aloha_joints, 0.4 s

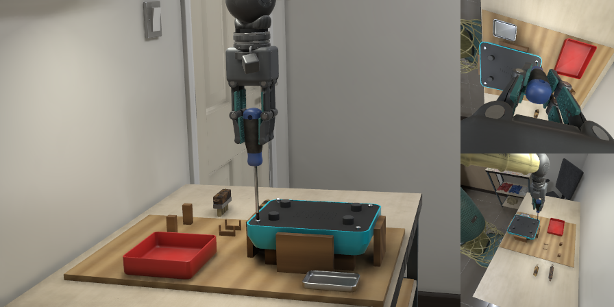R joints 146 5 45 93 -29 -66 146, 686 102 1107, 1 1 -100, 99 -11 1, 31. Torso joints 529. Base. Camera 394 1362 1339, 25 -95 -20, -97 -25 -4
[2.551, 0.084, 0.786, 1.625, -0.500, -1.160, 2.556, 0.27, 0.529, 0.000, 0.000, 0.000]

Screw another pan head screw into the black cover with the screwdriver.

[2.557, 0.083, 0.789, 1.618, -0.497, -1.176, 2.541, 0.00, 0.529, 0.000, 0.000, 0.000]
